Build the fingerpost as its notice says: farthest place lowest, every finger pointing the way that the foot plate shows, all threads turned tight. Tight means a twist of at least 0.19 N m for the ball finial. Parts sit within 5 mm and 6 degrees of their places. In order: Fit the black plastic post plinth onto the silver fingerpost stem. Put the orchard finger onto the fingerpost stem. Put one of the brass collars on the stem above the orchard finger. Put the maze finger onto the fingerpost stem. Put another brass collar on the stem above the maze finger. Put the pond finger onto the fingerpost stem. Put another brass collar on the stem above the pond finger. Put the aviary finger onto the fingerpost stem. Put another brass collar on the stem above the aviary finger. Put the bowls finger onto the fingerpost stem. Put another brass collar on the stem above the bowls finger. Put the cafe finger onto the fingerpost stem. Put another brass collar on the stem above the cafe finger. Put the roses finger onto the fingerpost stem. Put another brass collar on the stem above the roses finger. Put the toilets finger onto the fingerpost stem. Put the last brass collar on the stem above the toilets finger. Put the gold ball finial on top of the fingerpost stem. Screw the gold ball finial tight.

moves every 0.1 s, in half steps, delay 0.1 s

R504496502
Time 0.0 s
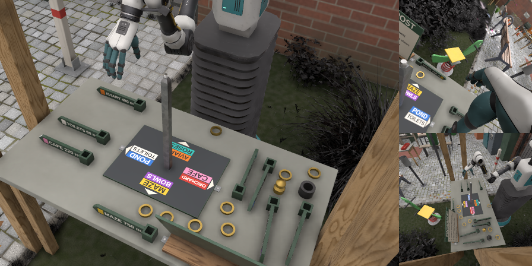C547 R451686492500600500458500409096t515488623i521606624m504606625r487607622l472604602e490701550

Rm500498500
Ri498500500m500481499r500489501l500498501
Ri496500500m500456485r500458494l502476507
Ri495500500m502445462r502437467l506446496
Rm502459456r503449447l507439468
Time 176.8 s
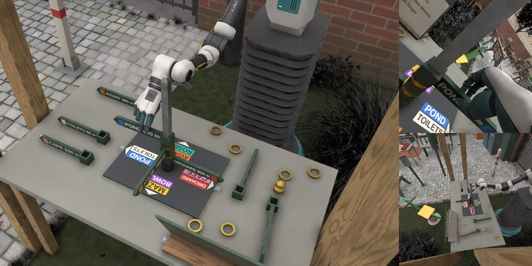C547 R463752491480597487467481407013t519540622i523569624m504567628r490540566l478539559e528726581

R512454513502498496500t497481502i500511501m502508498
R522446527503498490500i500501500m502501499
R537466543504494484500i500494500
R551504559505490476500t499499500i500493500
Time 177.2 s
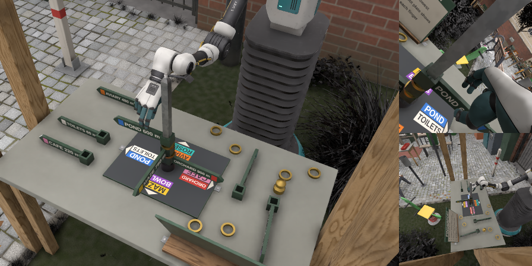C547 R466744495484598488468483407044t516519624i523580625m505577626r490540566l478539559e527727583

R564532565505484471500
R572536563506478470500i500498500
R574534557505474471500
R576536554505472471500
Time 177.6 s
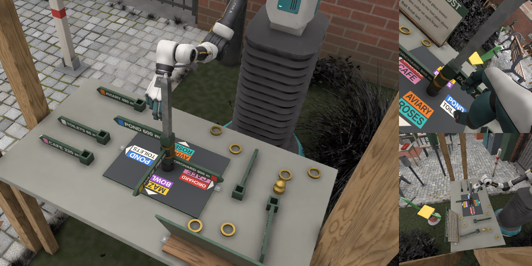C547 R480749507504599491477492403042t515519624i523575625m506576626r490540566l478539559e526735595

R573542555505474471500
R570546557505476471500
R564556559506478470500
R562564555506478470500
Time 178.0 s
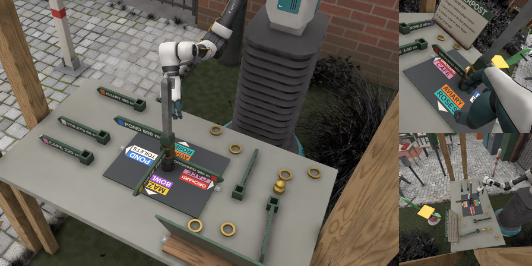C547 R494758518523597496493498400042t515519624i523575625m506576626r490540566l478539559e525741607

R562570546504478469500
R565568535504476470500
R566564524504476473500
R566556511504476475500
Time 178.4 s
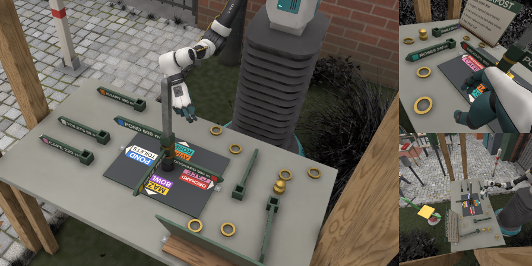C547 R508772527543590505510501400042t515519624i523575625m506576626r490540566l478539559e527744614

R559546503502480479500
R547532499501484485500
R531518500500490491500
R515506501
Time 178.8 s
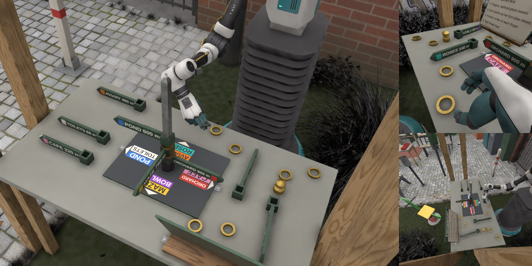C547 R519781528554583513523500403042t515519624i523575625m506576626r490540566l478539559e531744610

hold
R502496501500500500500
hold
hold
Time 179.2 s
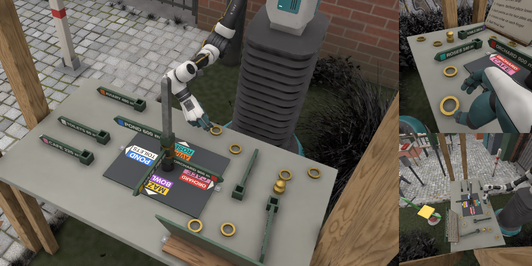C547 R520782528554583513524500403042t515519624i523575625m506576626r490540566l478539559e531744610

Rt500496501i500505501m500495498
Rt499487502i497515502m499482487
Rt500477500i496524500m500470467
Rt500475498i494521498m501475458
Rt500481497i494516497m501487465
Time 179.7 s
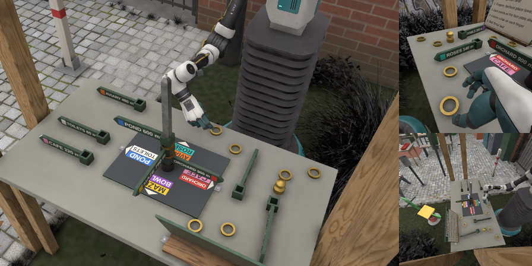C547 R520782528554583513524500403055t515502626i520595627m505550602r490540566l478539559e531744610

Rt500490498m501497485
Rm500499494
Rm500500496
hold
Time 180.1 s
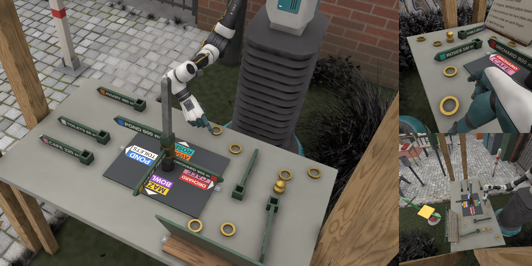C547 R520782528554583513524500403072t515488623i515606624m506543577r490540566l478539559e531744610

R503498499t500512501i500483500
Ri500482498
R504498502t500513500i500484494
R504498502t500510495i500493493
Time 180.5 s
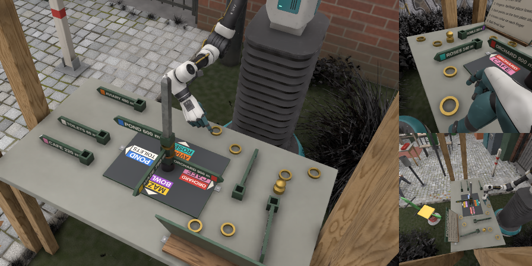C547 R520782528554583513524500403052t515499624i515588623m506543574r490540566l478539559e531744610

Rt500508494i500496494
Rt500505493
Rt500503494i500500498
Rt500503499i500498499r500500499
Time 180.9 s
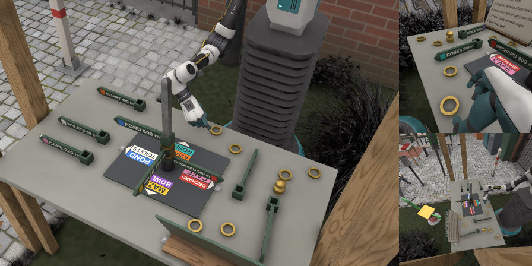C547 R520782528554583513524500403040t515508618i515583616m506543574r490540566l478539559e531744610

R506504501t499501497i500500499r500501500
R516518504t500501498
R526534506t500500498
R531544509
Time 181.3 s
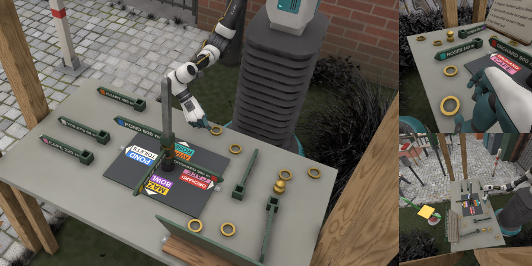C547 R522785528554583513524500403037t515511614i515583615m506543574r490541566l478539559e533745611

R533546510r500499500
R531544509
R526536506
R522528504
